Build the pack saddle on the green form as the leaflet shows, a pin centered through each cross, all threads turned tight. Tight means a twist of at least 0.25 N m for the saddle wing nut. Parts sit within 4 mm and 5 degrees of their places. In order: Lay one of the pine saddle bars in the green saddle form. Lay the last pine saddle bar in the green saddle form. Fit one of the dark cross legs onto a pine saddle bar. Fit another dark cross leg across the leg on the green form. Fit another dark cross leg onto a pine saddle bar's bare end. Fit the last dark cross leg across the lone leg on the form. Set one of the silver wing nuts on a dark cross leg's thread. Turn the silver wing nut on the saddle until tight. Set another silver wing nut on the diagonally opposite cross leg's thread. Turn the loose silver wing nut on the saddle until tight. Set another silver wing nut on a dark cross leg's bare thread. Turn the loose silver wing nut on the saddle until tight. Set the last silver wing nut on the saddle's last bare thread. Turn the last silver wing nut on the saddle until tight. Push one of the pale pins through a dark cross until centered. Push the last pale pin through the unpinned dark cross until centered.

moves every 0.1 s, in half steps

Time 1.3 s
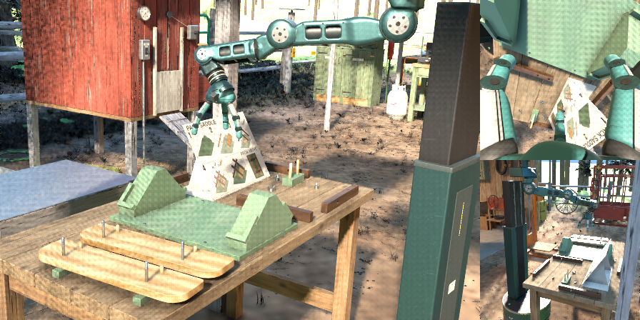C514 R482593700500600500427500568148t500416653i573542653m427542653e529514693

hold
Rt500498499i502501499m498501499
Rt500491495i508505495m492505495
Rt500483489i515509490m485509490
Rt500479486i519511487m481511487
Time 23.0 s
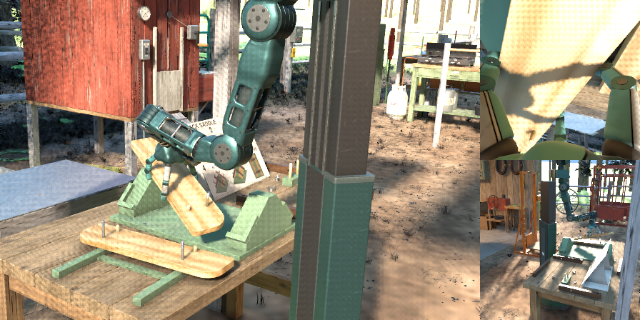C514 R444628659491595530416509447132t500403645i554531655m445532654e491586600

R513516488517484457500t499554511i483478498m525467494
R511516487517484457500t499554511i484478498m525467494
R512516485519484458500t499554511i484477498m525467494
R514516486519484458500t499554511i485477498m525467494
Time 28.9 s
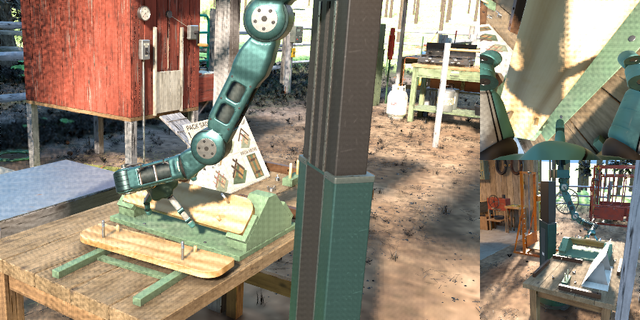C514 R453643654541574554458568440148t500401643i585549643m415549643e479582597

R486478480
hold
hold
hold
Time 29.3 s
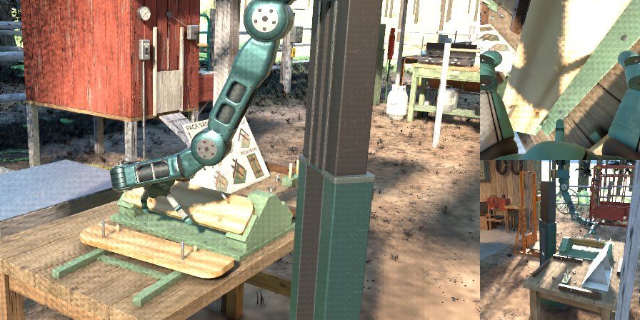C514 R451640652541573554458568440148t500401644i585549643m415549643e479583596

hold
R500498500
R500488500e500490500
R500474500e500474500
R500458500e502460501
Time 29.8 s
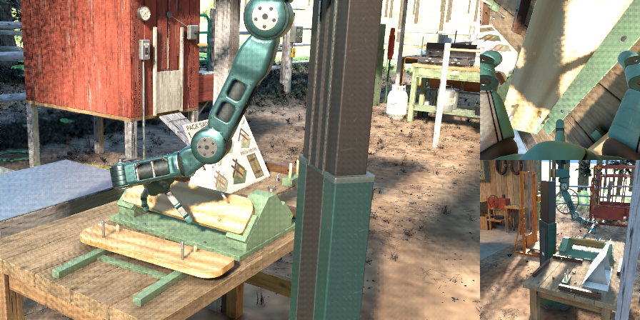C514 R451638652541573554458568440148t500401644i585549643m415549643e479580596

R500448500e504456499
R502446501e504456499
R502452501e502456501
R500466500e495452502
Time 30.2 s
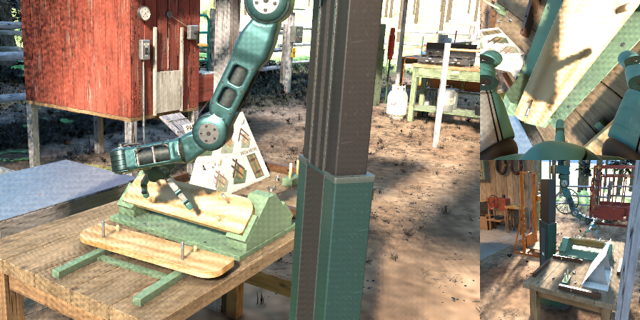C514 R451627652541574554457568440148t500401644i585549643m415549643e479571596

R500484500e493468502
hold
hold
hold
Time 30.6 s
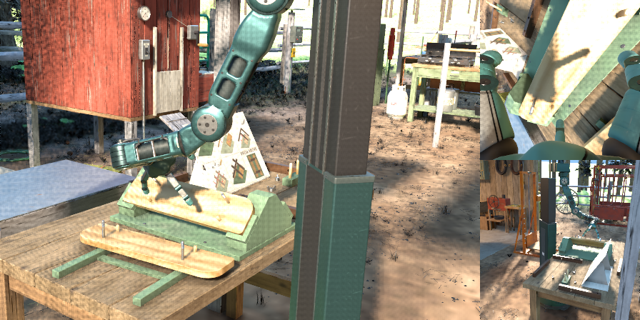C514 R451625652541574554458568440148t500401644i585549643m415549643e479567597

hold
R492506476489498507500
R484516450480496514500
R477528422470492519500
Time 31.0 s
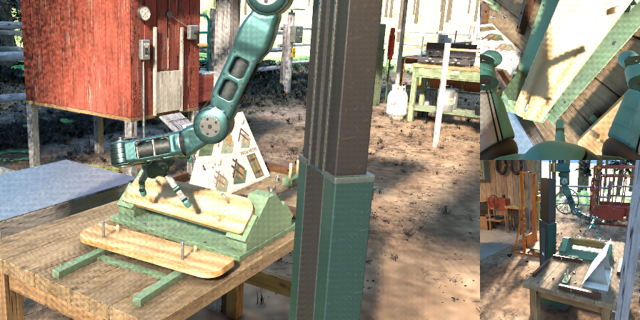C514 R450627647537579549455562435148t500401644i585549643m415549643e481568595

R472536405464490523500
R468538393458492528500
R467538390458494528500
R465538390458496528500
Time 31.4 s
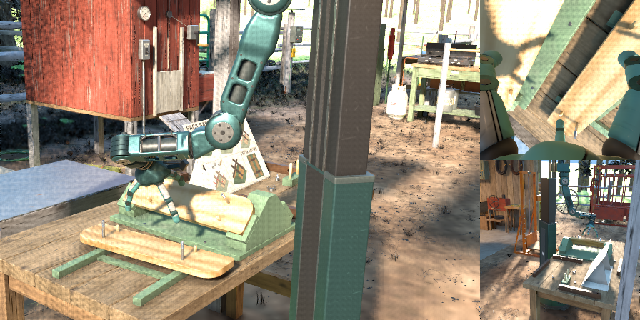C514 R443635626519594528451534420148t500401644i585549643m415549643e487571591

R466540392461498526500
R468548406464498523500
R474556425469498521500
R486558457480498514500
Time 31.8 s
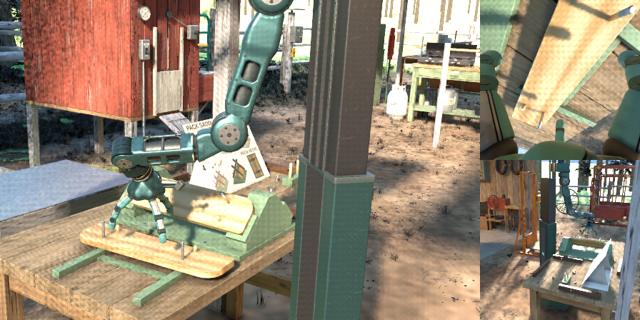C514 R436645606503600504450505414148t500401644i585549643m415549643e490571589

R495552483
R499534497
R499514502497500501500
hold
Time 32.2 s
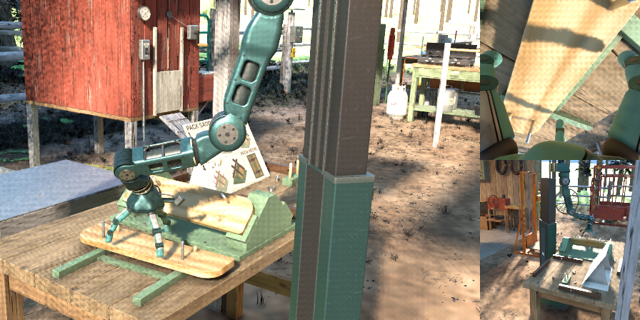C514 R435652604500600500450500413148t500401644i585549643m415549643e488571589

R502498501500500500500
hold
hold
R500514500
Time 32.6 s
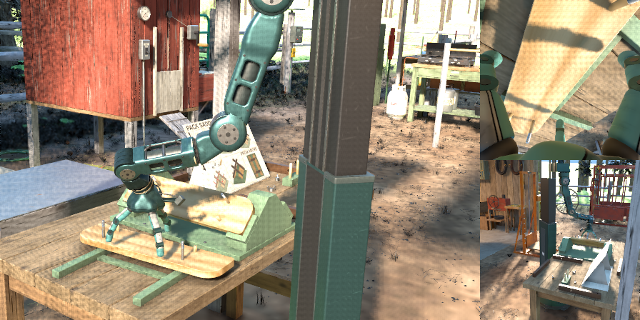C514 R436652604500600500450500413148t500401644i585549643m415549643e489571589

R498526499
R498532499
R498532499
R498532499
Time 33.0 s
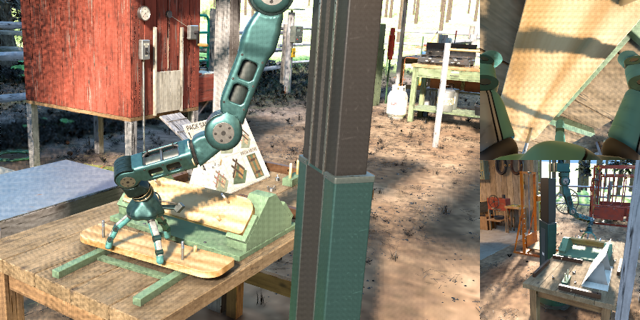C514 R435658604500600500450500413148t500401644i585549643m415549643e485570589

R498528499
R498518499
hold
hold
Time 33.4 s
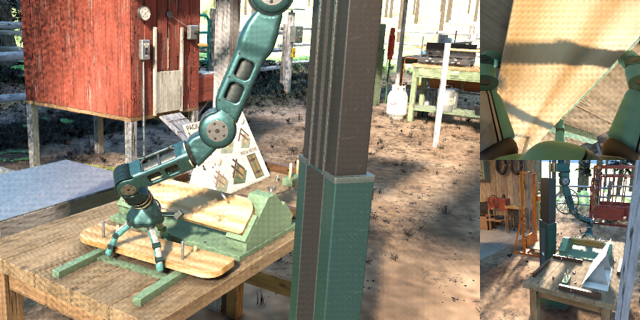C514 R435662604500600500450500413148t500401644i585549643m415549643e482569589

hold
Rt500505503i496498503m503498503
hold
Rt500505503m504498503
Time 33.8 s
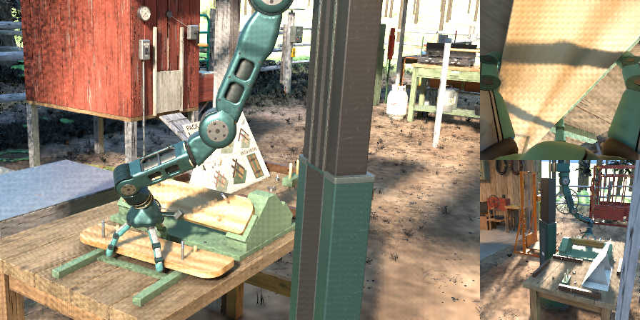C514 R435662604500600500450500413148t500406646i582548646m417548645e482569589

Rt500503503i497498503m504497504
Rt500503502i497498503m504498503
Rt500498499i497498503m504498503
R500500500t500498498i495497503m506497503
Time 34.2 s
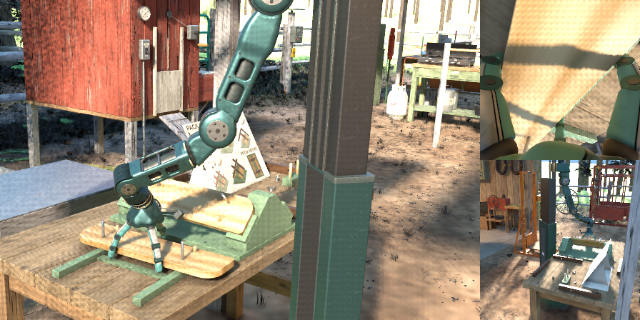C514 R435662604500600500450500413148t500407648i580546648m421546649e482569589

Ri495497503m505497503
Ri495497503m505497503
hold
Ri496498502m503498502
Ri496498501m504498501
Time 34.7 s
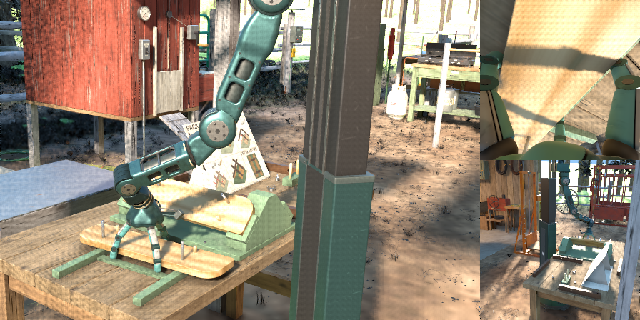C514 R435662604500600500450500413148t500405646i573542652m427542652e482569589

hold
Ri495497500m505497500
Ri495497500m505497500
Ri495497500m505497500
Ri495497500m505497500
Ri495497500m505497500
Ri495497500m505497500
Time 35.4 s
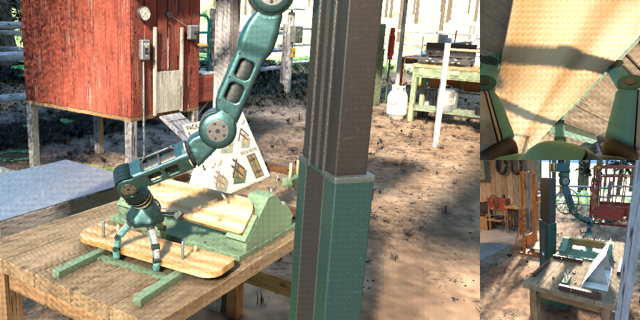C514 R435662604500600500450500413147t500404646i564537652m435537652e482569589

Ri500500501m506497500
Rm506497500
Rm506497501
Rm506496501
Rm506496501
hold
Ri501500500
Rm506497501
Rt500510505i499500500m503498501
Rt500529510i483490502m518490501
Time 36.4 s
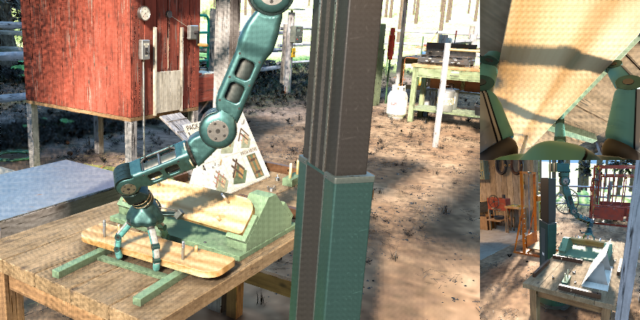C514 R435662604500600500450500413144t500404645i565538653m440534652e483569589

Rt500540511i466480501m534481498
Rt500547509i455474497m546473492
Rt500546509i457476497
Ri461478497m543476492
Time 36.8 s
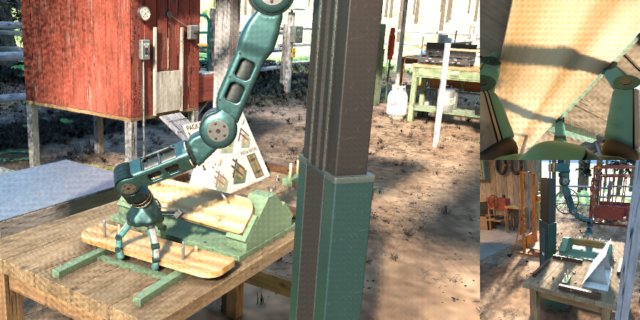C514 R435662603500600499450499413134t500406646i559534654m444532652e483569589

Rm541476493
Ri465480497m540476493
hold
Rm539476493
Ri466480498m539476493
Ri466479498m538475493
Ri466479498m538475493
Ri467479498m538474493
R499492502i467479497m538474493
R499470502i467479497m537474492
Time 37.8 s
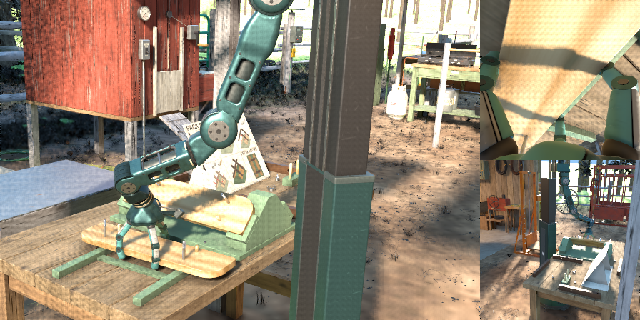C514 R435661604500600499450499413131t500404645i555532655m446531653e483570589

R499448502i469479498m537473493
R500438500t499550511i470480497m536473493
R496432492498496499500t499550511i470479497m535473493
R487428478492490497500t499550511i471479497m535472493
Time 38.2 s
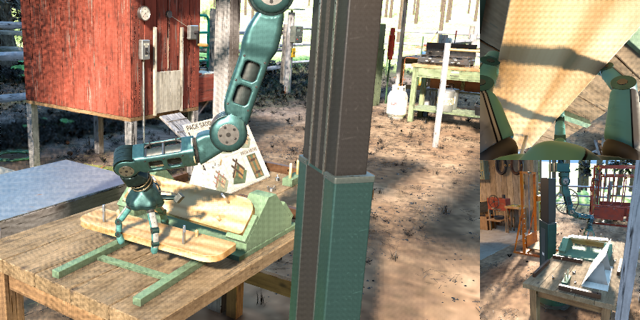C514 R435648603500600498452498413131t500403645i555532655m446531653e489571589

R472424458487482495500t499551511i471479497m534472493
R459420437479474494500t499551511i472478497m534471493
R450420425472468494500t499551511i472478497m534471492
R451430423469464497500t499551511i473478497m533471492
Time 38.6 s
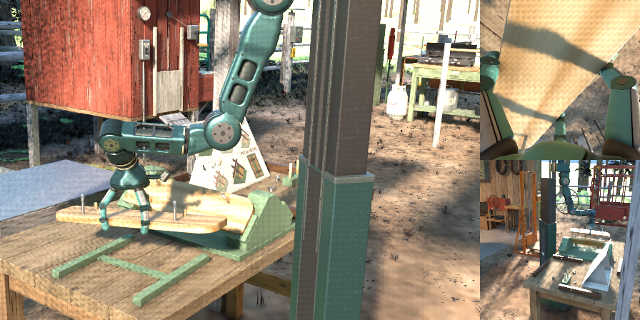C514 R427633589505598483469485406131t500403645i555532655m446531653e485570587

R452438427468462499500t499551511i473478498m533470493
R455442431470464502500t499551511i474478498m533470493
R452440432470464502500t499551511i474478498m533470493
R453440430470464502500t499551511i475478498m533469493
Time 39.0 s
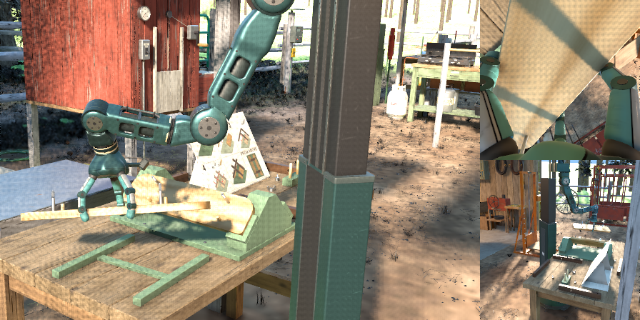C514 R419623576511593466491467406131t500403645i555532655m446531653e477567586

R453436428470464502500t499552511i476478498m532469492
R456434427469464504500t499552511i476479498m532469492
R456432427469464504500t499552511i477479498m532469492
R457432430469466504500t499552511i477479498m532468492
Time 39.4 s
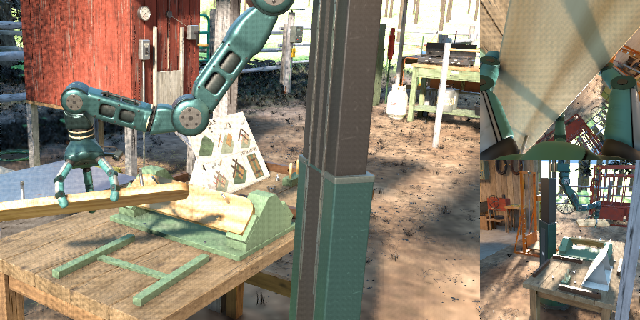C514 R408608559522583448518444419131t500403645i555532655m447531653e466561583

R463440438473470503500t499552511i478479498m531468492
R471452449480476503500t499552511i478479498m531468492
R480468465486484503500t499552511i479479498m531467492
R490482486t499552511i479479498m531467492
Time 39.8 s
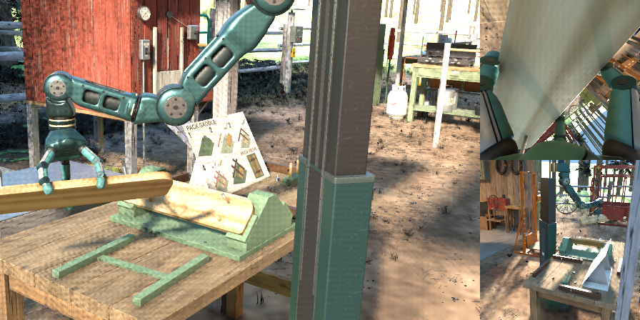C514 R403600549529576442530435431131t500403645i555532655m447531653e457555581

Rt499552511i480479499m530467493
Rt499553511i480479499m530467492
Rt499553511i481479499m530466492
Rt499553511i482479499m530466492
Rt499553511i482479499m529466492
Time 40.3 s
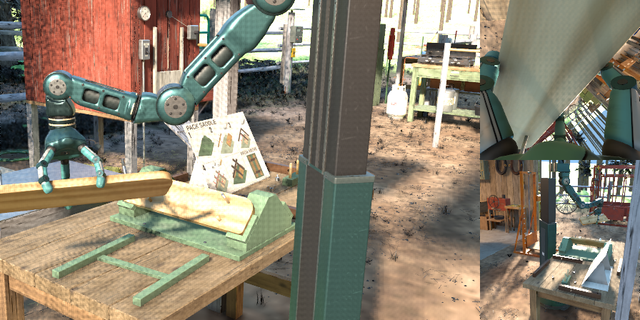C514 R403600549529575441531434431131t500403645i555532655m447531653e457554581

Rt499553511i483479499m529466492 B495500500
Rt499553511i483479499m529465492 B486500499
R504496501t498553511i483478499m529465492 B474500498
R509492503501500503500t498553511i484478499m529465492 B464500497
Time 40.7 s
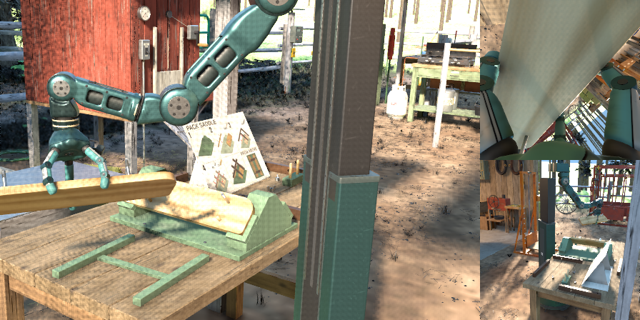C514 R405600550529575441530434431131t500403645i555532655m447531653e461554582

Rt498553511i484478499m529466492 B455500497
R509492503t498553511i484478499m529466493 B447500496
Rt498553511i485477499m529466493 B440500496
Rt498554511i485477499m529466493 B434500495
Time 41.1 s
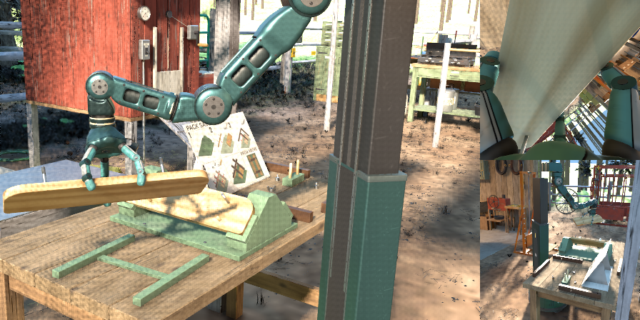C514 R427600557528576441530435431131t500403645i555532655m447531653e482555588

Rt498554511i485477499m529466493 B430500494
Rt498554511i486477499m529466493 B428500494
Rt498554511i486476499m529466493 B426501494
Rt498554511i486476499m529467493 B428501494
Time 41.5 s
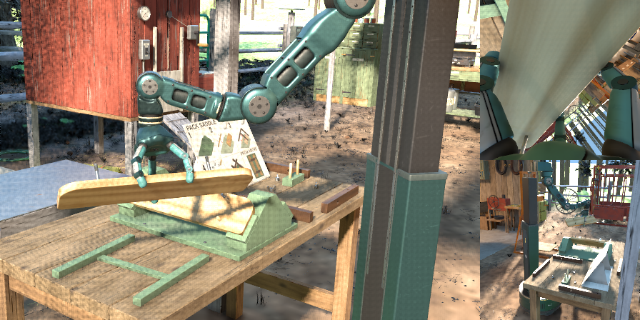C514 R455600566527576440529435430131t500403645i555532655m447531653e510555597

Rt498554511i486476499m529467493 B431500495
Rt498554511i487475499m529467493 B435500497
Rt498554511i487475499m529467493 B441500495
Rt498554511i487475499m529467493 B448500494
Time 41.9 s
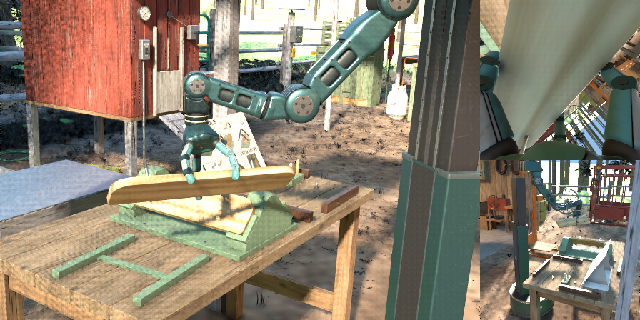C514 R481600574526576440528435430131t500403645i555532655m447531653e536555604

Rt498554511i488475499m529467493 B456500496
Rt498554511i488474499m529467493 B465500497
Rt498555511i488474499m529467493 B476500498
Rt498555511i489474499m529468493 B487500499
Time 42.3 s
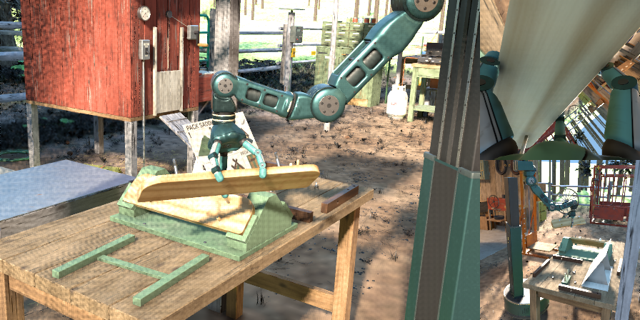C514 R496599579525576440527435429131t500403645i555532654m447531653e551555608

Rt498555510i489474498m529468493 B497500497
Rt498555510i489474498m529468493 B503500491
Rt498555511i489474499m529468493 B508500480
Rt498555511i489474499m529468493 B511500468
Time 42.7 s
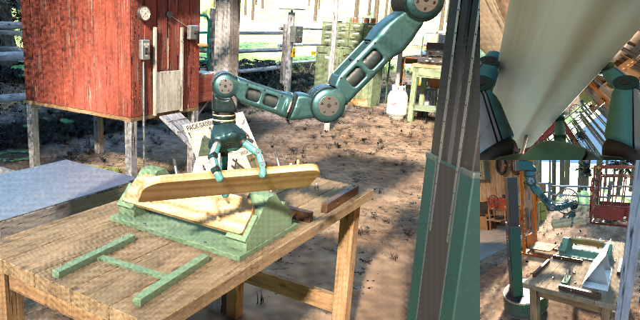C514 R494600582524576439526435429131t500403645i555532654m447531653e550555609

R501496504t498555511i489474499m529468493 B515500457
Rt497555511i489474499m529468493 B518499448
Rt497555511i490474499m529468493 B521499439
R497498503t497555511i490474499m529468493 B523499431
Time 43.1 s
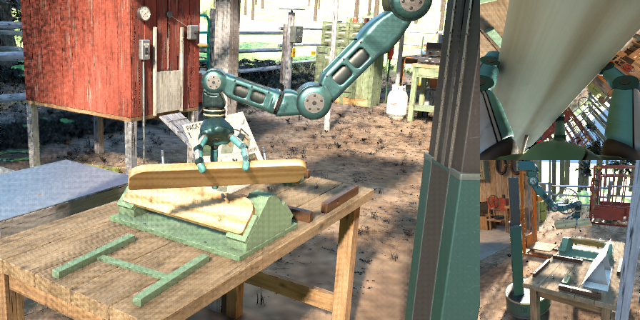C514 R484600600515576436515435426131t500403645i555532654m447531653e543555619

Rt497555511i490474499m529468493 B525498426
Rt497555511i490474499m530468493 B527498420
Rt497555511i490474499m530468493 B528498417
R503496503t497555510i490474499m530468492 B529498416
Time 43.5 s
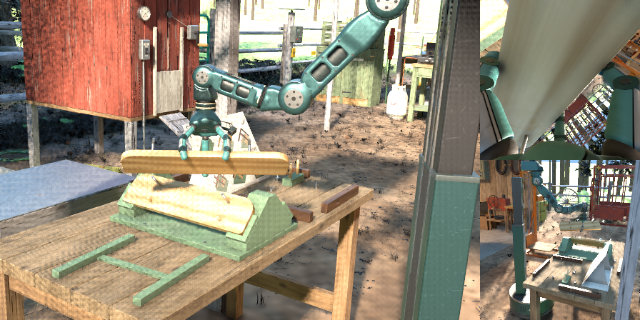C514 R472600630501576435499435424132t500403645i555532654m447531653e534554636

Rt497555510i490474499m530468492 B529498415
Rt497555510i490474499m530468492 B529498416
Rt497555510i490474499m530468492 B528498418
Rt497555510i490474499m530468492 B527498421
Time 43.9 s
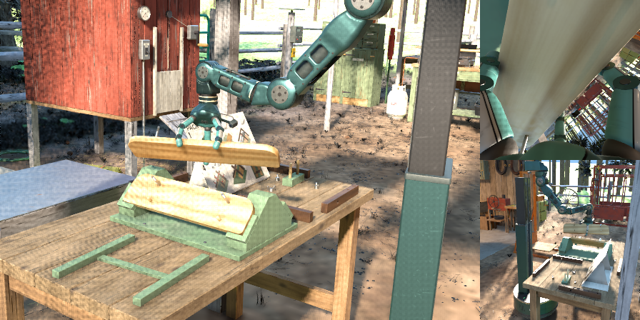C514 R468600665485576436481435427131t500403645i555532654m447531653e530555656

Rt497555510i490474499m530468492 B525498427
R502496501t497555510i491474499m530468492 B522498436
Rt497555510i491474499m530468492 B519499445
Rt497555510i491474499m530468492 B516499454
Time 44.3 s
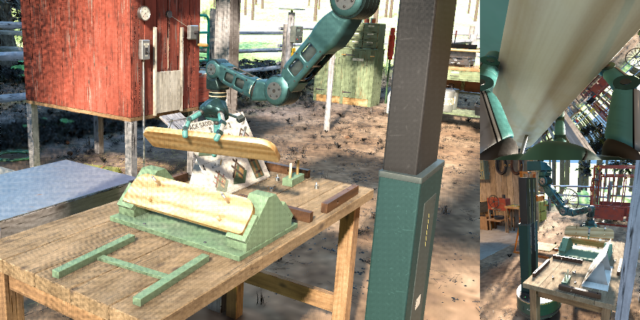C514 R470600693474576440467434432131t500403645i555532653m447531653e529554672

R501496496t497555511i491474500m530468493 B513499462
R501496496t497555511i491474500m530468493 B509499472
Rt497555510i491474499m530468492 B505499485
R501496496t497555510i491474499m530468492
